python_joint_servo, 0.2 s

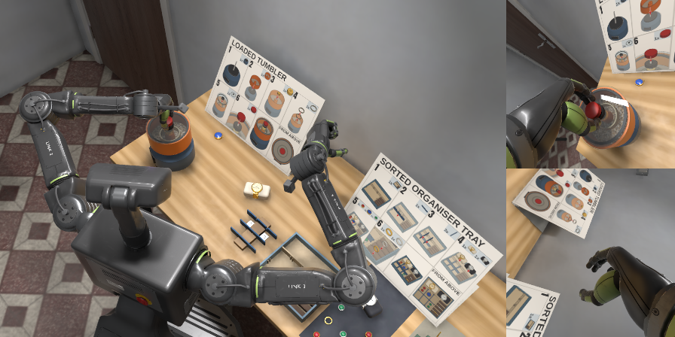R joints 128 70 -92 118 70 -70 -19, 499 -329 358, 64 -54 -54, 64 77 0, 46, tips 15 16 124, 24 77 125, 6 77 126, -10 40 66, -21 39 60. L joints 119 51 -104 119 71 -88 89, 478 222 189, 4 0 -100, -92 -38 -3, 37, tips 15 -21 124, 24 -73 126, 6 -73 125, -10 -40 62, -21 -39 57. Torso joints 318. Base. Camera -410 -534 1522, 51 26 -82, 44 -90 -1
right.servo_j([2.240, 1.227, -1.608, 2.055, 1.226, -1.218, -0.328])
right.gripper.move(0.046)
right.move_thumb(0.015, 0.016, 0.124)
right.move_index(0.024, 0.077, 0.125)
right.move_middle(0.006, 0.077, 0.126)
right.move_ring(-0.010, 0.040, 0.066)
right.move_little(-0.021, 0.039, 0.060)
left.servo_j([2.078, 0.894, -1.812, 2.075, 1.241, -1.532, 1.557])
left.gripper.move(0.037)
left.move_thumb(0.015, -0.021, 0.124)
left.move_index(0.024, -0.073, 0.126)
left.move_middle(0.006, -0.073, 0.125)
left.move_ring(-0.010, -0.040, 0.062)
left.move_little(-0.021, -0.039, 0.057)
torso.move(0.318)
base.move(0.000, 0.000, 0.000)

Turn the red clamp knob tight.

right.servo_j([2.241, 1.228, -1.608, 2.055, 1.228, -1.218, -0.329])
right.gripper.move(0.045)
right.move_thumb(0.015, 0.016, 0.125)
right.move_index(0.024, 0.078, 0.125)
left.servo_j([2.115, 0.681, -1.896, 1.928, 1.376, -1.781, 2.035])
left.move_thumb(0.015, -0.022, 0.124)
left.move_index(0.023, -0.073, 0.126)
left.move_middle(0.006, -0.073, 0.126)
left.move_ring(-0.010, -0.040, 0.063)
left.move_little(-0.021, -0.039, 0.059)
